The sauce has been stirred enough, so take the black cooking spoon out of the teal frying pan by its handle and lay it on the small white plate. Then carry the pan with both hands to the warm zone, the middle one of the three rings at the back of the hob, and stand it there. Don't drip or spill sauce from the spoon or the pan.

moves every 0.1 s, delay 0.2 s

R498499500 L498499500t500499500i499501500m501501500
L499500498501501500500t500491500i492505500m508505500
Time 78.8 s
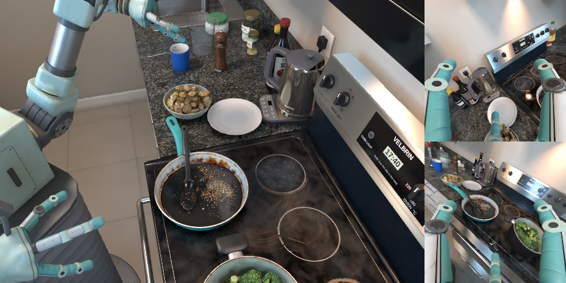C546 R436645335570532563562516423142t500418647i571541647m429541647e377672249 L478618481595521478482479404142t500582647i571459647m429459647e434570436

L499502496502502501500t500488500i490506500m510506500
L501506490506505503500t500489500i490506500m510506500
L502512484509508505500t500492500i491505500m509505500
L504516478513511506500t500494500i490505500m510505500
L505520474515513507500t500495500i490505500m510505500
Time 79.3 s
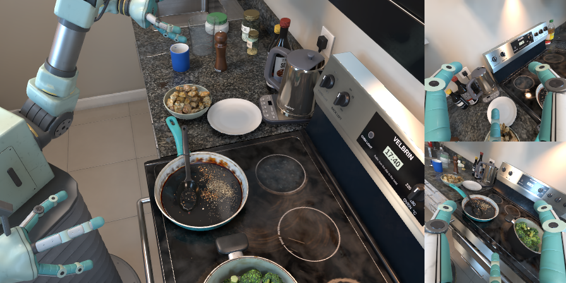C546 R436645335570533563562516423142t500418647i571541647m429541647e377672249 L479619480594524475479482404123t500570647i560465647m440466647e436571434

L505522473516515508500t500495500i490505500m510505500
L505523473517515508500t500493500i490506500m510506500
L504523474517515508500t500492500i490506500m510506500
L503523475517515508500t500492500i490506500m510506500
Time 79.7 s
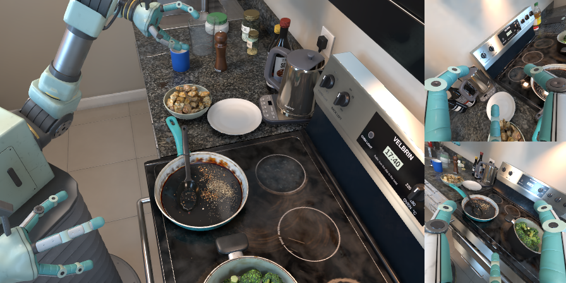C546 R436645335570533563562516423142t500418647i571541647m429541647e377672249 L481627471587536467465497406101t500563647i549471647m451471647e444575429

L501523477517515508500t500492500i490506500m510506500e524518476
L500524478517515508500t500492500i490506500m510506500e523519475
L499523480517515508500t500491500i496503500m504503500
L499524481516514508500t500489500i496503500m504503500
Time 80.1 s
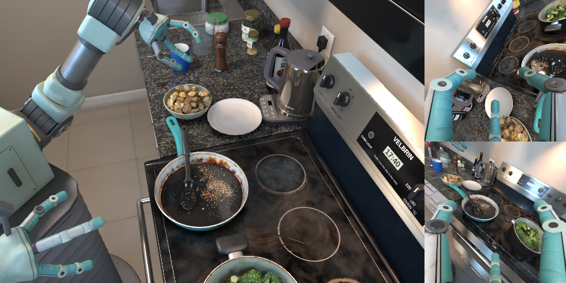C546 R436645335570533563562516423142t500418647i571541647m429541647e377672249 L482636462576552461449512415077t500553647i537478647m463478647e452581421

L498524483516514508500t500488500e521523474
L497524484516515508500t500497499i494503499m506503499e520525473
L496523486517515508500t500490497i484509495m516509495e520527473
L495522488517515508500t500496499i495502499m505502499e521532473
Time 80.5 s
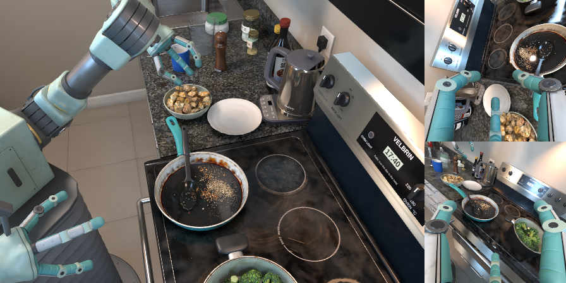C546 R436645335570533563562516423142t500418647i571541647m429541647e377672249 L481645455564566461434522428060t500540647i532482647m468482647e460589412

L495521489517515508500t500488498i491505497m509505497
L495521491517515508500t500501501i509495502m491495502e517532473
L494521492517514508500e514531473
L494519494517514508500e513533474
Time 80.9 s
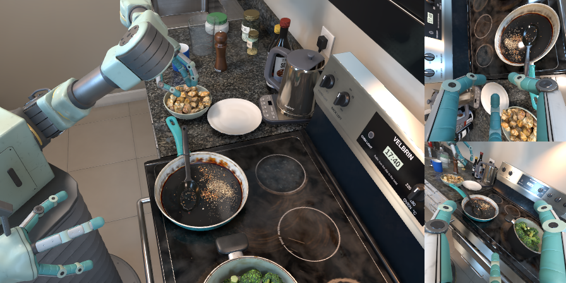C546 R436645335570533563562516423142t500418647i571541647m429541647e377672249 L480654451550579465420528447040t500532645i522487644m478487644e466600404

L493519496517514508500t500502501i504498501m496498501
L493518497517515508500
L493519498516515508500
L493521499516514508500
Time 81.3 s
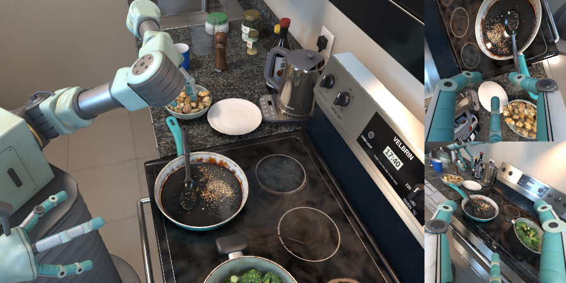C546 R436645335570533563562516423142t500418647i571541647m429541647e377672249 L478661450537589475410529467056t500536646i531482646m469482646e471612396

L494526500514513508500
L496533500513511506500
L498537499509508504500
L500540499506505503500
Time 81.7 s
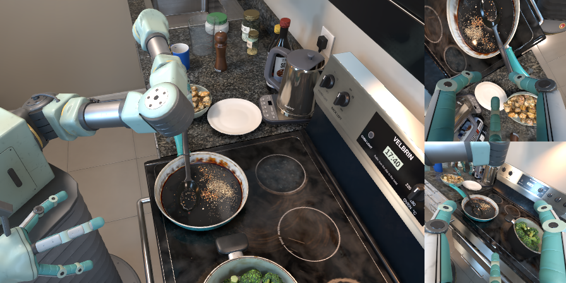C546 R436645335570533563562516423142t500418647i571541647m429541647e377672249 L476670450525596487404524488056t500536647i531482647m469482647e475628390

L501535499
L500528500
L500518500
hold
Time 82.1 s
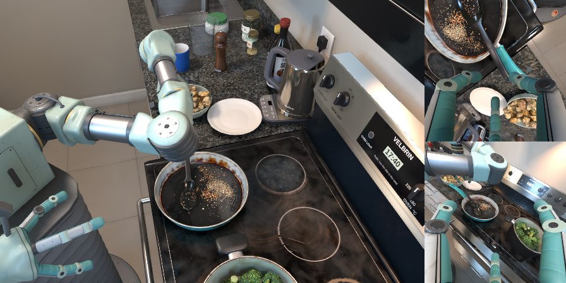C546 R436645335570533563562516423142t500418647i571541647m429541647e377672249 L476683449521597493402521496056t500536647i531482647m469482647e476640387

hold
hold
hold
hold
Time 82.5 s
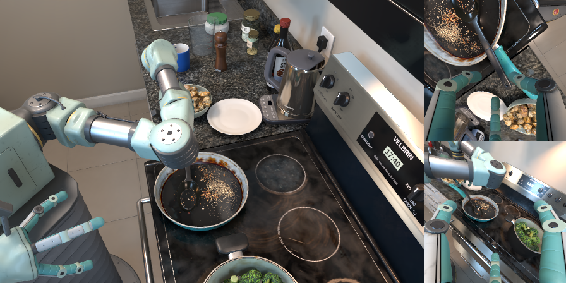C546 R436645335570533563562516423142t500418647i571541647m429541647e377672249 L476687449521597493402521496056t500536647i531482647m469482647e476642387

hold
L498497501
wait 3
L499499500
L499503500
L500509500
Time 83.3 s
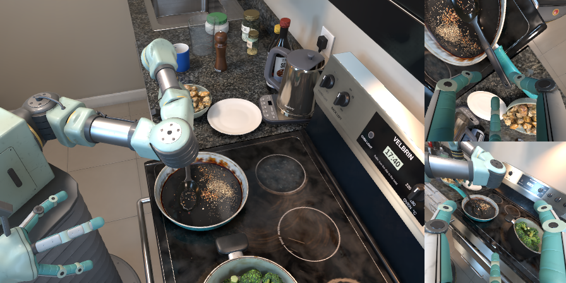C546 R436645335570533563562516423142t500418647i571541647m429541647e377672249 L476686449521597493402521496056t500536647i531482647m469482647e476642387

L501515500
L501519500
L502521499501500500500e499522495
L501521499
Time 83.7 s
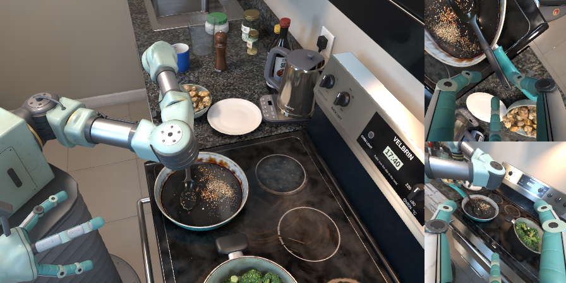C546 R436645335570533563562516423142t500418647i571541647m429541647e377672249 L476690449521597493402521496056t500536647i531482647m469482647e476645387

L501518499
R499499500 L501515500
L500509500
hold
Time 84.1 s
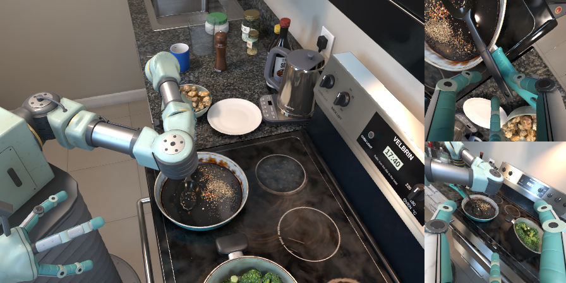C546 R436645335570533563562516423142t500418647i571541647m429541647e377672249 L477697449521598494402521496056t500536647i531482647m469482647e476652386

hold
hold
hold
Lt500496500i496502500m504502500
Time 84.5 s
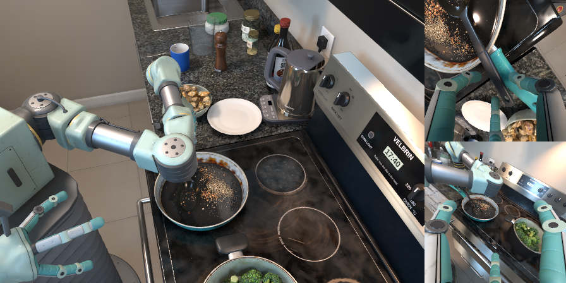C546 R436645335570533563562516423142t500418647i571541647m429541647e377672249 L477699449521598494402521496056t500536647i531482647m469482647e476652385

Lt500495500
Lt500495500i496502500m504502500
Lt500495500i496502500m504502500
Lt500495500i496502500m504502500
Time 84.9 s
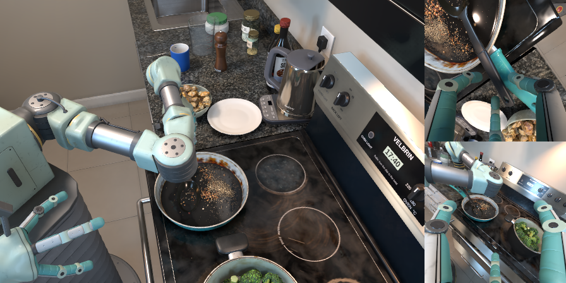C546 R436645335570533563562516423142t500418647i571541647m429541647e377672249 L477699449521598494402521496051t500533647i529483647m471483647e476652385

Lt500495500i496502500m504502500
Lt500495500i496503500m504503500
Lt500495500i496503500m504503500
Lt500495500i496503500m504503500
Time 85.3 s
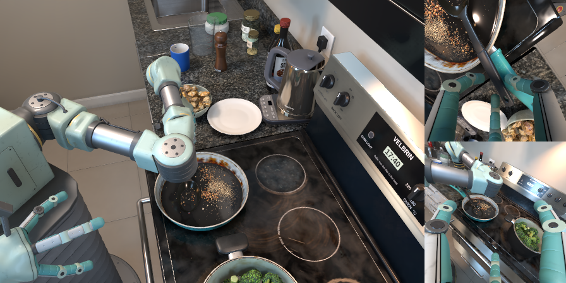C546 R436645335570533563562516423142t500418647i571541647m429541647e377672249 L477699449521598494402521496039t500527647i524486647m476486647e476653385

Lt500495500i496502500m504502500
Lt500495500i496502500m504502500
Lt500495500i496502500m504502500
Lt500500499i496502500m500501500
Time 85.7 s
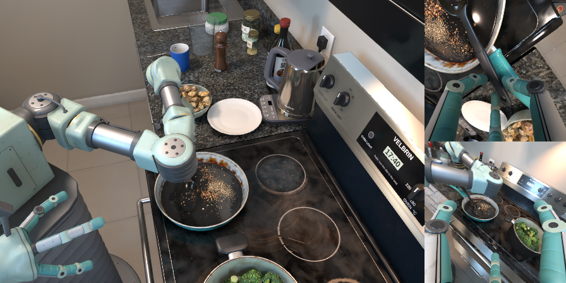C546 R436645335570533563562516423142t500418647i571541647m429541647e377672249 L477699449521598494402521496030t500522647i520489647m480488647e476653385

Lt500496498i495503498m505504498
Lt500487494i486509492m515510492
Lt500479490i478514486m524514485
Lt500477488i478515485m524515484
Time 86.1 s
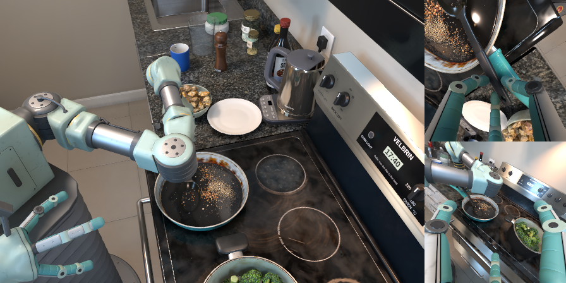C546 R436645335570533563562516423142t500418647i571541647m429541647e377672249 L477699449521598494402521496024t500520647i516490646m482489647e476652385

L499496500t500477488i484515489m519515487
L499491500t500476487i489515491m510515492
L499483500t500477488i490517491m506515494
L499476500t500478488i490518489
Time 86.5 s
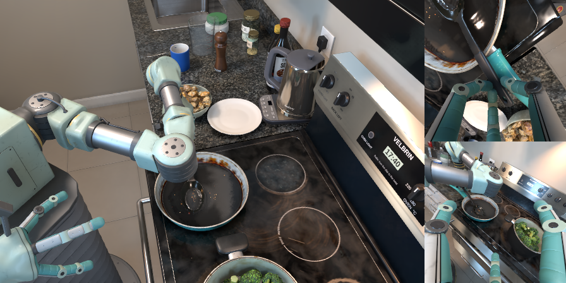C546 R436645335570533563562516423142t500418647i571541647m429541647e377672249 L477699449521598494402521496012t500519646i507490643m495491641e476652385

L498470501i491518489m505516493
L498468501
L498468500t500477488i492518490m504517494
L499470500
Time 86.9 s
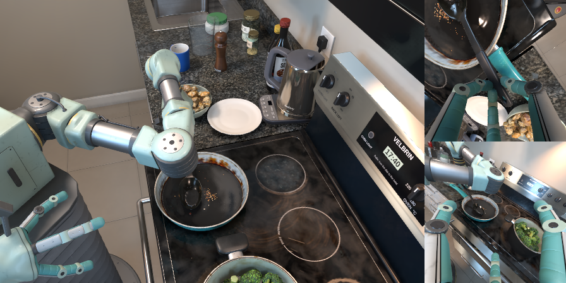C546 R436645335570533563562516423142t500418647i571541647m429541647e377672249 L477691449521598494402521496011t500519646i507491643m495491642e476645386

L499476500t500476487i493519490m502517495
L499483500
L499490500i494519490m500517495
hold
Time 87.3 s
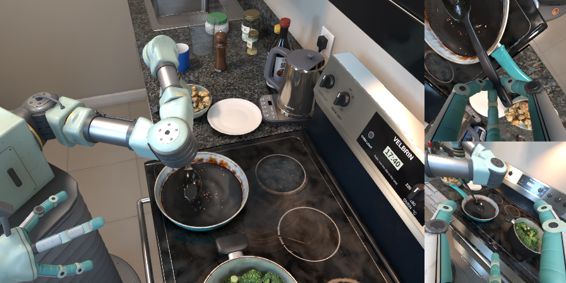C546 R436645335570533563562516423142t500418647i571541647m429541647e377672249 L477682449521598494402521496011t500519647i508491644m495491642e475639386

Li495520490m499518495
hold
Lt500475486i496520491m498518496
hold
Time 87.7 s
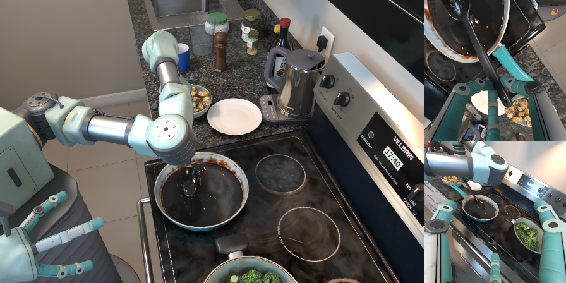C546 R436645335570533563562516423142t500418647i571541647m429541647e377672249 L477680449521598494402521496011t500519647i508492643m494492642e475638386

hold
hold
Lm497517497
hold
